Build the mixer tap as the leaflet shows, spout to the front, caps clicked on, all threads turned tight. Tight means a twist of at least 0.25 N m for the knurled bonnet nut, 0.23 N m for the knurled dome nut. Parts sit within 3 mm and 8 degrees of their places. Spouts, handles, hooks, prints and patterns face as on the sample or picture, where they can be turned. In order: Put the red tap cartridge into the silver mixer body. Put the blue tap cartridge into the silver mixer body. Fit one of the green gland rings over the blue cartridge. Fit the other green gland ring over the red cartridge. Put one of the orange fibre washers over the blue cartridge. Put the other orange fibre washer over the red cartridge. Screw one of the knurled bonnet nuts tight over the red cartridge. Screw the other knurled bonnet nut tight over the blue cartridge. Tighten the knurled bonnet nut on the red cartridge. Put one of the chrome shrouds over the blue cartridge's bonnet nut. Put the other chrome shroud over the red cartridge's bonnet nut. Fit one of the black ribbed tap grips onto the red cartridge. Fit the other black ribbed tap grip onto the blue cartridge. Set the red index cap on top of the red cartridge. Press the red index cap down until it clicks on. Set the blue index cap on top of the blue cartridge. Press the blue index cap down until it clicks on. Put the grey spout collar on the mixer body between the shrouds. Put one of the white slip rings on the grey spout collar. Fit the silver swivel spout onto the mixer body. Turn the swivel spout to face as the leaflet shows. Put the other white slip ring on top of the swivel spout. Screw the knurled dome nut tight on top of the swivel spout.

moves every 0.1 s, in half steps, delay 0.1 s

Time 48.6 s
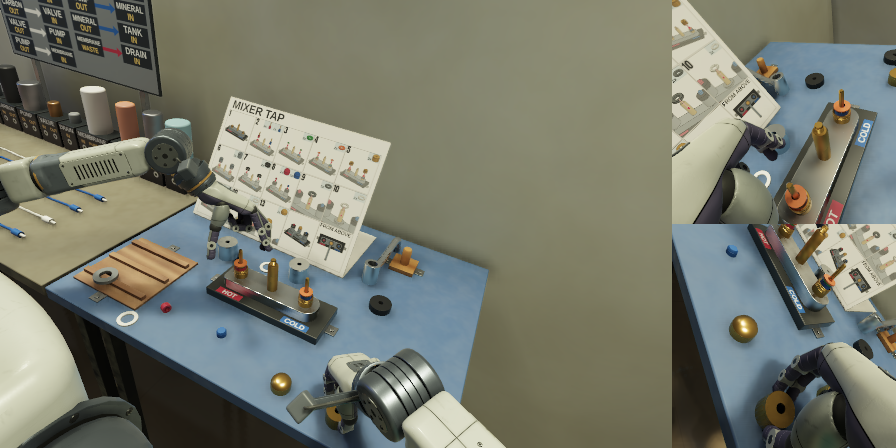C532 R520639333500600499475501597030t515524624i524570625m506568625r490541558l479541553e569578240 L468617401514594469409500458096t516510623i523398626m506401625r490460566l479461559e361593389

Rr500501499l500501499 Lm500493500
hold
Rt501507498m500496499r500501499
Rt501508498i499496499r499501499l500500499 Lt500496501i500502501m500502500
R500490500 L493494507t500483501i500512501m500512500
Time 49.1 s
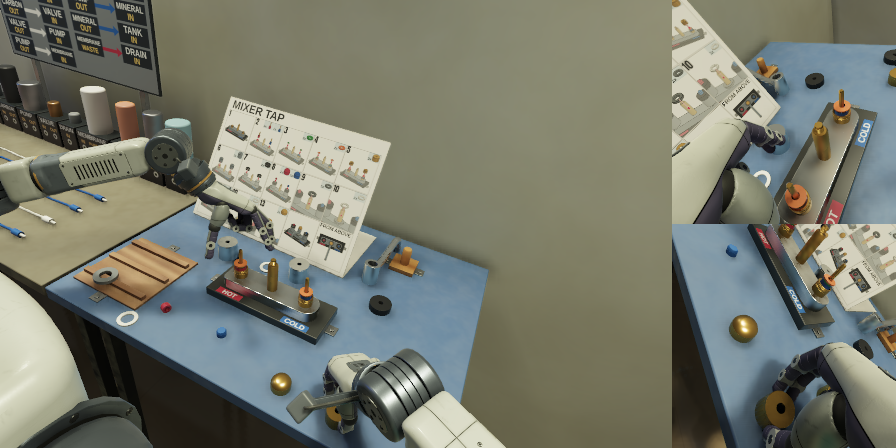C532 R520639333500600499475501597030t515525624i524570625m507568625r490542557l478542552e569578240 L468617401514594469409500458096t515511623i524394624m506394625r490460566l479461559e361593389

R498474502t501508499r500501499 L482488515502500500500t500483501m500512500
R490460514500496500500r500501499 L465482531507500503500t500487500i500512500m500512500
R475454531500494500500i500495499 L447482544511500504500t500488500i500511500m500512500
R460452552500488500500t501510498m500495499e514524579 L431482559516500507500t500492500i500512500m500512500
R449448568500484500500t501511498e514532605 L420484567517500507500i499500500m500501500
